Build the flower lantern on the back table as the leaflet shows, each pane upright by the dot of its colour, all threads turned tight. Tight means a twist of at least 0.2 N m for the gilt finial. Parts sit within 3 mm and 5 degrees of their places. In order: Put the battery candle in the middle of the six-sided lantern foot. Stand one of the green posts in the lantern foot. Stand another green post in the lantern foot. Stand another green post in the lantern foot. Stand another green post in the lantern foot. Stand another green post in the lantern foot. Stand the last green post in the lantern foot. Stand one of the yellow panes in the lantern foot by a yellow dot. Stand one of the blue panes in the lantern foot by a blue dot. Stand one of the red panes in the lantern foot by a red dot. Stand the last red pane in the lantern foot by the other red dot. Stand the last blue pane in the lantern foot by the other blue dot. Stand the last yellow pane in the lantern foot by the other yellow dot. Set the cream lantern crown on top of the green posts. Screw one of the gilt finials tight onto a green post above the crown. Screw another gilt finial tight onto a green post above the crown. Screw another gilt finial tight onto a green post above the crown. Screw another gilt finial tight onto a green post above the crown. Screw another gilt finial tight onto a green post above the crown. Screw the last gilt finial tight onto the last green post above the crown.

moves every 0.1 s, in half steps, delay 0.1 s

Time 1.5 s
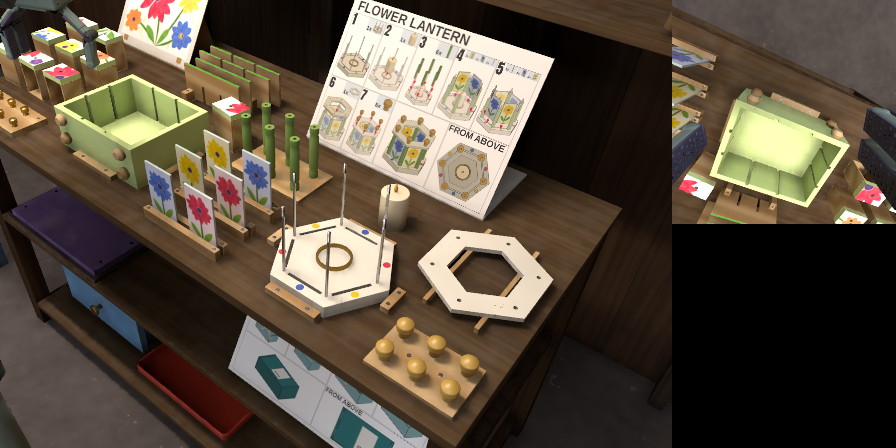C539 R392610482500600500403500524120e327566422

hold
R507500495
R521500486500502500500
R540500471500506500500
R561500458500510500500
R574500449500512500500
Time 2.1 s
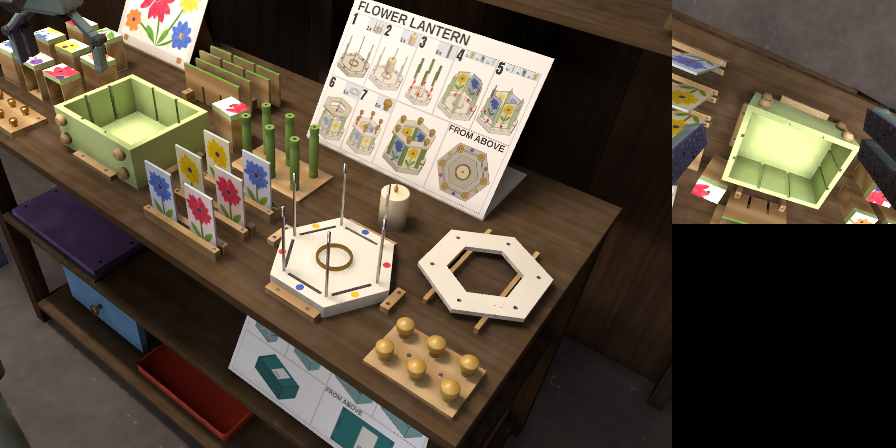C539 R398610478500600500404500526120e328565423

R584500444500514500500
R584500441499516499500
R588500440499516499500e537508548
R588500440499516499500e545508552
R587502441499518499500
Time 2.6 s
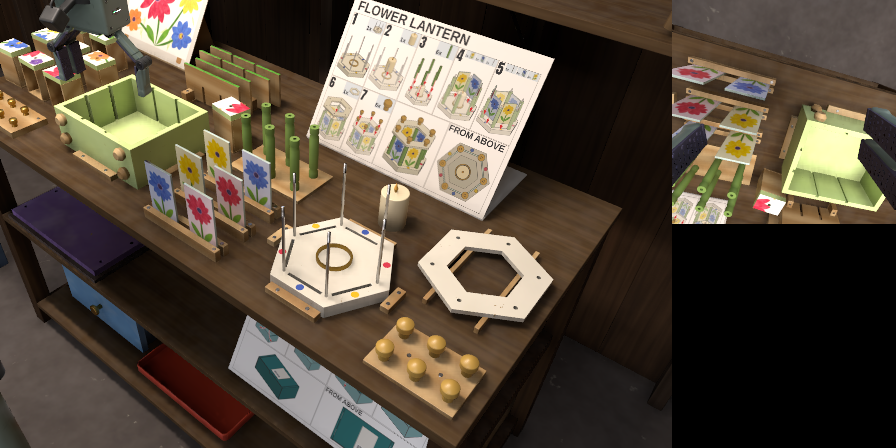C539 R421610463500600500408500539120e336563431

R587500438500518500500
R588500440500516500500e566508558
R588500440499516499500e575514561
R587502441499516499500e580496546
R584500441499516499500e584500545
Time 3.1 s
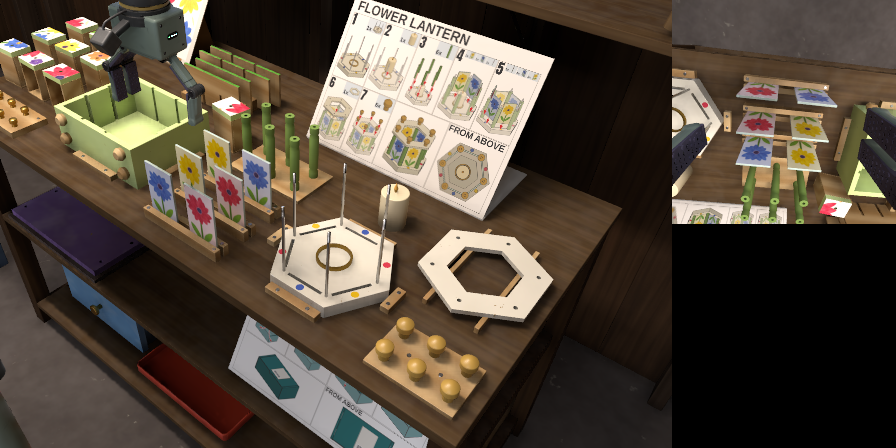C539 R444611447499600500415499553120e353563445

R578500444499514499500e587512545
R563500458499510499500e571506530
R544500470e549496515
R525500482500502497500
R510500493
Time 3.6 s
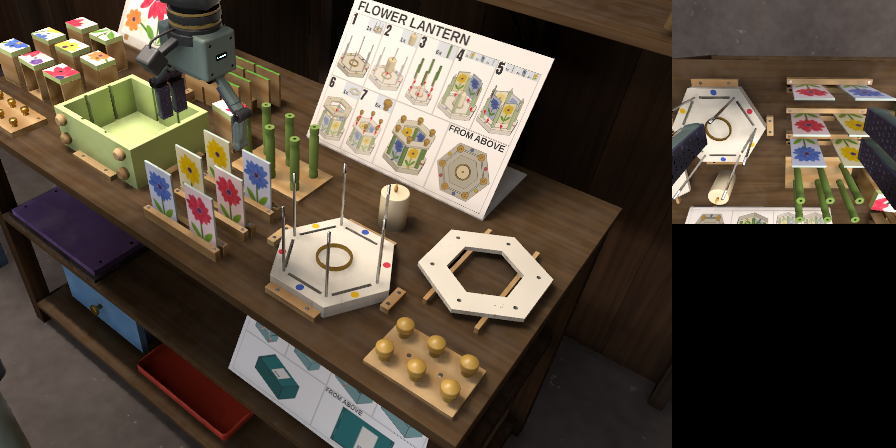C539 R461610435499600500420500560120e373562453

hold
R499500501500500500500
hold
hold
R513502507500496500460
R530506514500488500500e533514514
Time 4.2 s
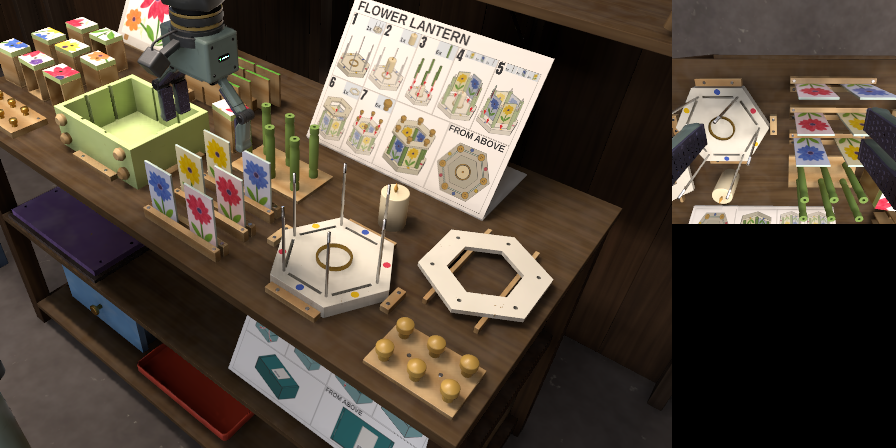C539 R461611435500600500420500561120e374562454

R555512523500476500500e556522522
R572518531500466500500e569510517
R585520537500456500500
R592520541501450499500e583508511
R597522543501446499500e590524512
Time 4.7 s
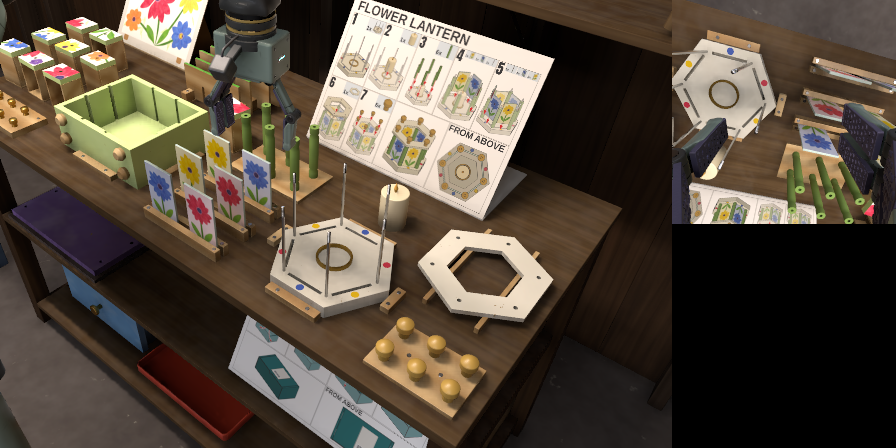C539 R476614441499600499408500539094e388564457

R594522543501444499500e586516503
R597522543501440499500e586506495
R595520541501440499500e586504489
R597522543501442499500
R594522543503444497500
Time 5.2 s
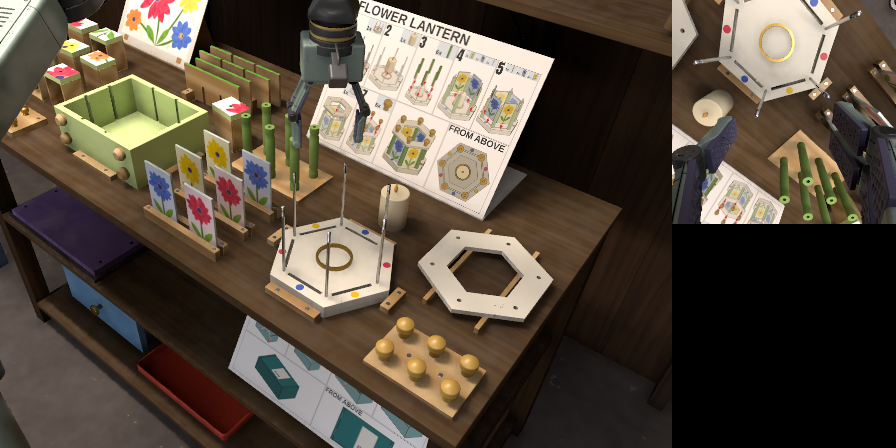C539 R504620454499600499402499483080e412568458

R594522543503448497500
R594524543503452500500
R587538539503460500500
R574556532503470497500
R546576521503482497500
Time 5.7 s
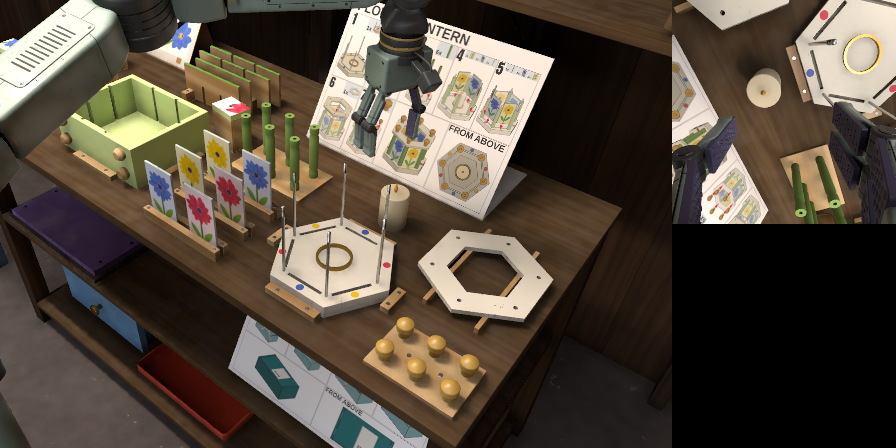C539 R528628464498600499418498443080e438574451

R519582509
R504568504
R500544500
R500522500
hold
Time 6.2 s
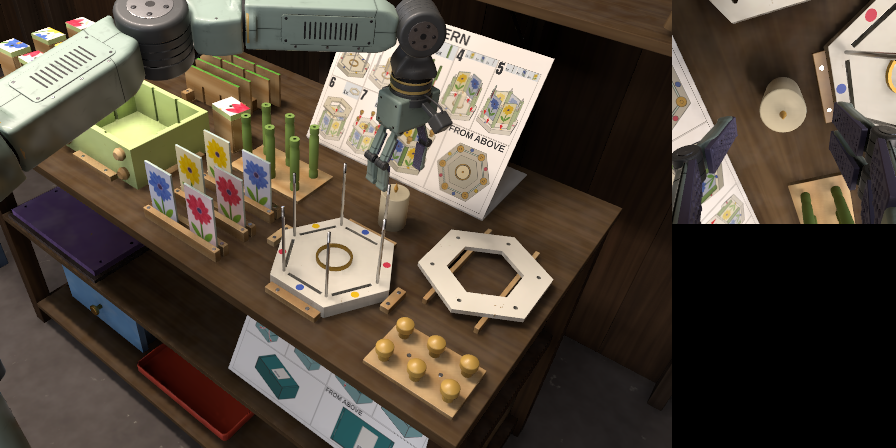C539 R532645466499600500421499439080e443583450

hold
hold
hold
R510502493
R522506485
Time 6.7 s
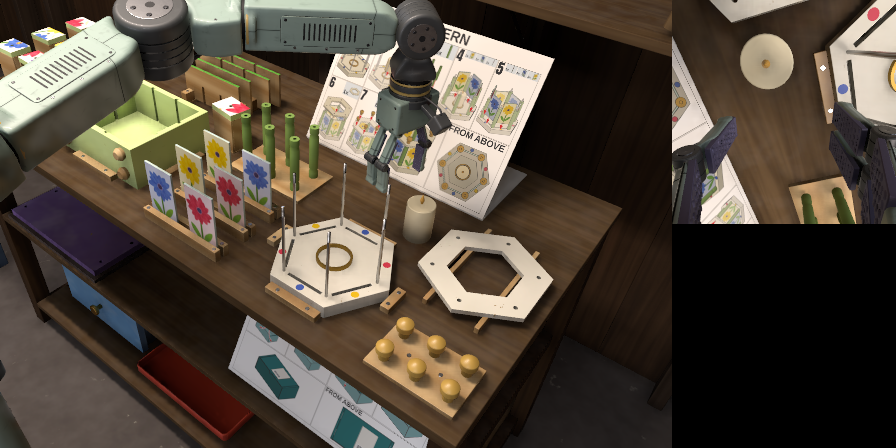C539 R532645466500600500421500439080e443584450

R534518477
R540528474
R533544476
R519550485
R508546494
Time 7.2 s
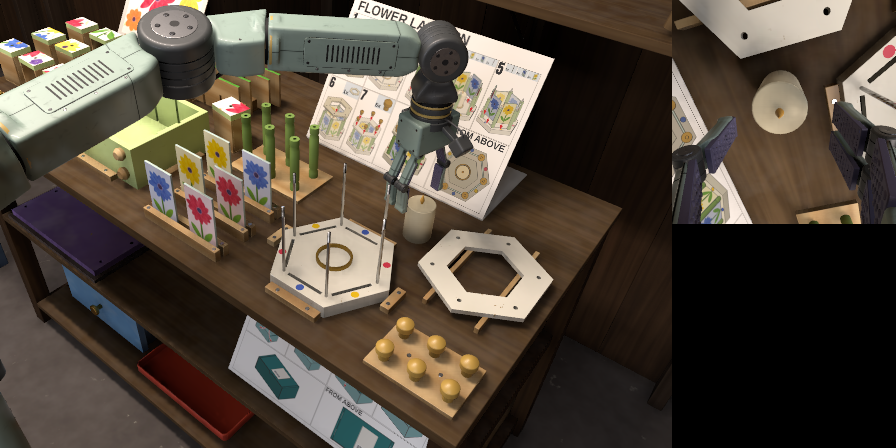C539 R540653460499600500421499439080e451587445

R503532500500500497500
R500516500
R500506500
hold
R500500500500500500460
R500500500500500500460
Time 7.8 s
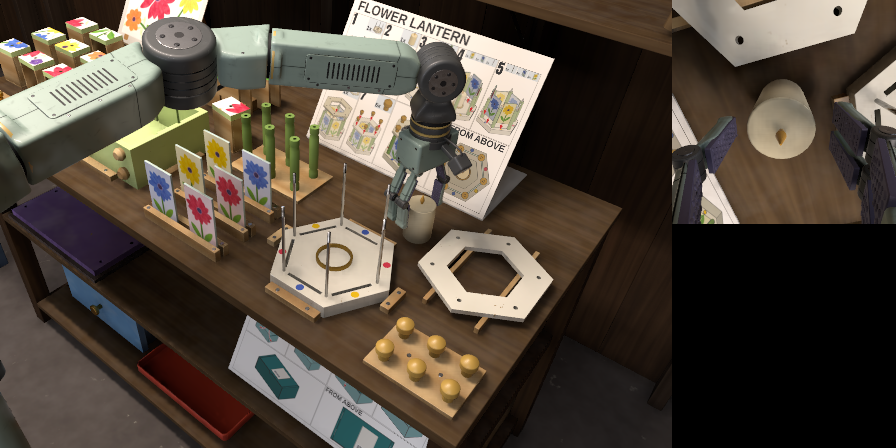C539 R541659460500600500421500439080e452591445

R500500500500500500460
R500500500500500500460
R500498500500500500460
R500498500500500500460
R500500500500500500460
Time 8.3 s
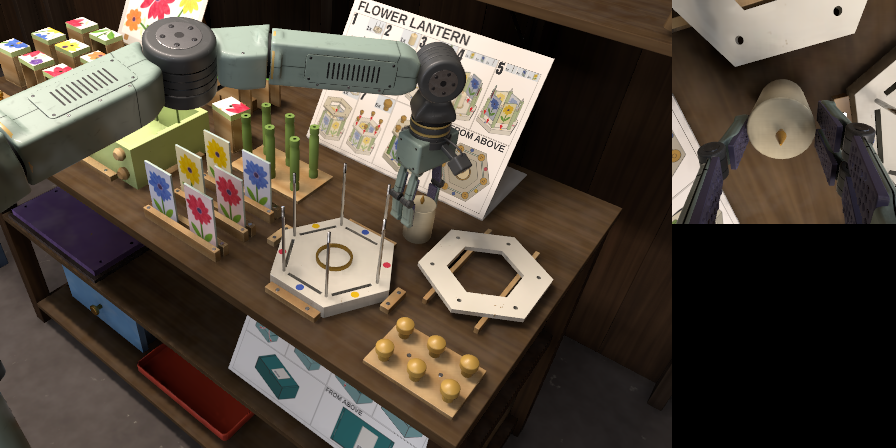C539 R541659460500600500421500439055e452591445

R500500500500500500490
R500500500500500500490
R500500500500500500490
hold
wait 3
R500482500
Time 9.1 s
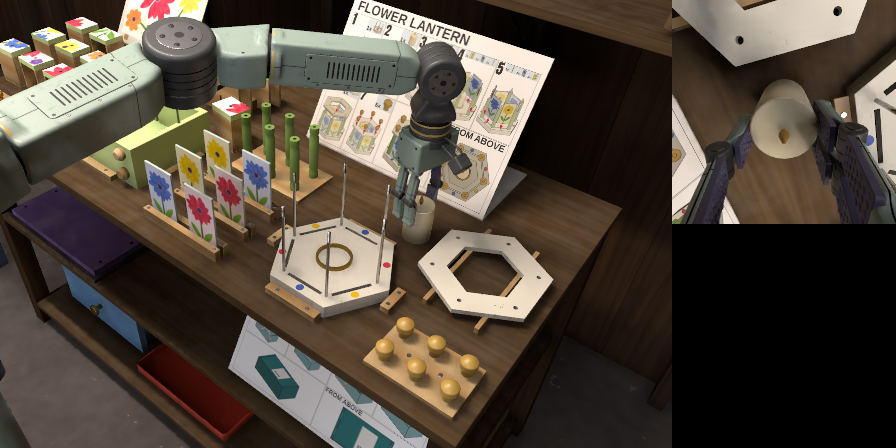C539 R541658460500600500421500439048e452591445

R500460500
R500428500
R500406500
R499390499
R494388495
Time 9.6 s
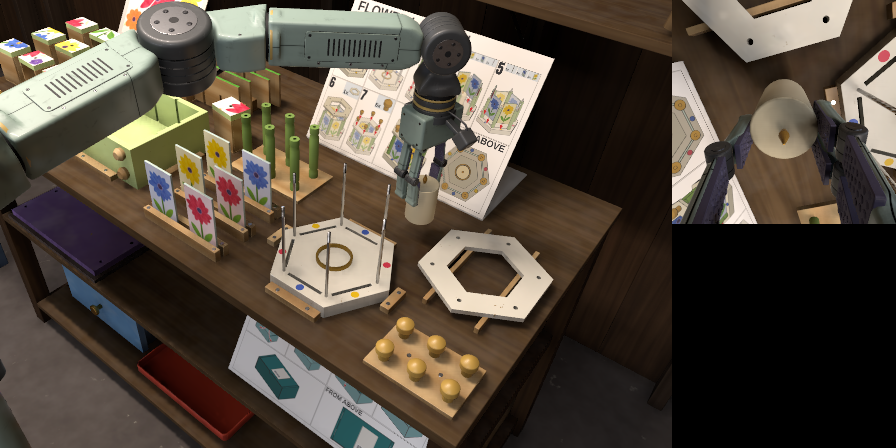C539 R541645460501600500421500439048e452585444

R478390485500498500500
R461400472500496500500
R437428456499490501500
R420454442499482501500
R408482437499476501500
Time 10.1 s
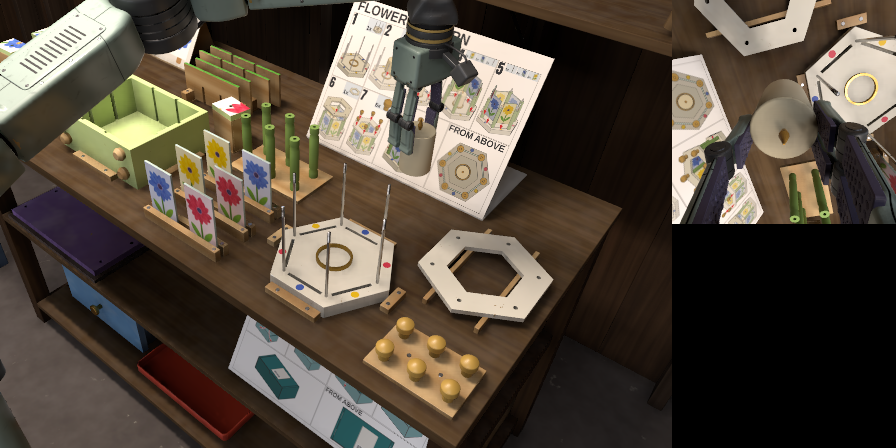C539 R533618454501600500423501436048e443570446

R404496433497474503500e411486538
R408514434497476503500e421502533
R415534441499480501500
R443568461499488501500
R474598481
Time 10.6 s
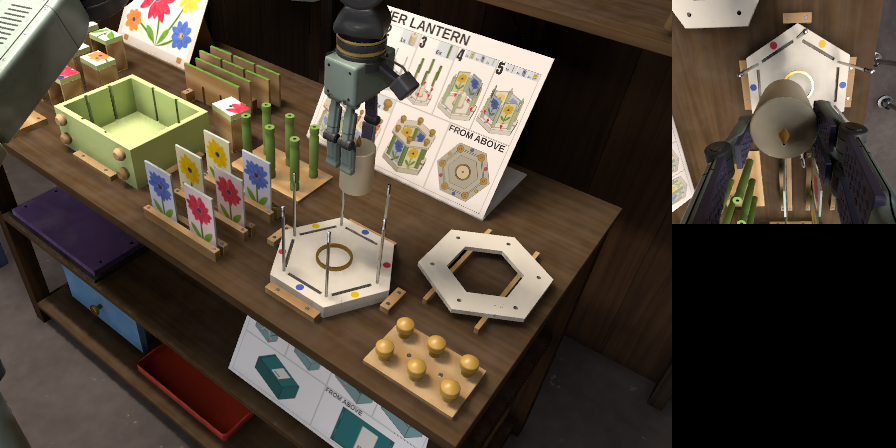C539 R509619438501600501438502422048e420565455

R494612495
R499598499
R499574499
R499550499
R500526500
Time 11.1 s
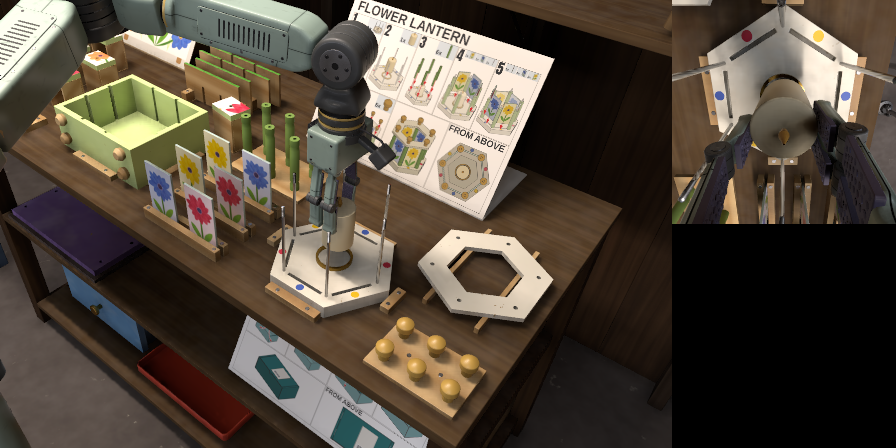C539 R506642435500600500439500421048e419576459

hold
hold
hold
R497508503
R495514506499500499500
